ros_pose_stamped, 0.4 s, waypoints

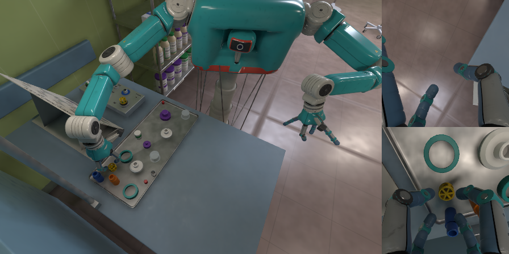R 542 -510 922, 1 1 -100, 100 -1 1, 44, tips 0 -29 123, 29 0 123, 0 29 123, -29 0 123. L 420 272 993, 27 28 -92, 66 -75 -4, 36, tips 0 25 124, 96 0 108, 0 -24 123, -96 0 108. Base. Camera 842 -198 1578, -59 0 -81, -4 100 3
right_pose: {position: {x: 0.5417, y: -0.5096, z: 0.9223}, orientation: {x: 0.712, y: 0.702, z: 0.007, w: 0.001}}
right_gripper: {position: 0.0441}
right_thumb: {thumb_x: 0.0000, thumb_y: -0.0287, thumb_z: 0.1231}
right_index: {index_x: 0.0286, index_y: 0.0000, index_z: 0.1228}
right_middle: {middle_x: 0.0000, middle_y: 0.0288, middle_z: 0.1232}
right_ring: {ring_x: -0.0287, ring_y: 0.0000, ring_z: 0.1230}
left_pose: {position: {x: 0.4198, y: 0.2722, z: 0.9927}, orientation: {x: -0.918, y: -0.342, z: -0.180, w: 0.086}}
left_gripper: {position: 0.0356}
left_thumb: {thumb_x: 0.0000, thumb_y: 0.0249, thumb_z: 0.1236}
left_index: {index_x: 0.0965, index_y: 0.0000, index_z: 0.1083}
left_middle: {middle_x: 0.0000, middle_y: -0.0241, middle_z: 0.1234}
left_ring: {ring_x: -0.0963, ring_y: 0.0000, ring_z: 0.1084}
base: {forward: 0.0000, left: 0.0000, turn_left: 0.000}

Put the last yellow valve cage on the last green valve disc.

right_pose: {position: {x: 0.5460, y: -0.5097, z: 0.8797}, orientation: {x: 0.712, y: 0.702, z: 0.007, w: 0.002}}
right_gripper: {position: 0.0354}
right_thumb: {thumb_x: 0.0000, thumb_y: -0.0251, thumb_z: 0.1226}
right_index: {index_x: 0.0256, index_y: 0.0000, index_z: 0.1223}
right_middle: {middle_x: 0.0000, middle_y: 0.0243, middle_z: 0.1227}
right_ring: {ring_x: -0.0247, ring_y: 0.0000, ring_z: 0.1225}
left_pose: {position: {x: 0.4202, y: 0.2723, z: 0.9925}, orientation: {x: -0.918, y: -0.342, z: -0.180, w: 0.087}}
left_gripper: {position: 0.0362}
left_index: {index_x: 0.0960, index_y: 0.0000, index_z: 0.1086}
left_middle: {middle_x: 0.0000, middle_y: -0.0249, middle_z: 0.1235}
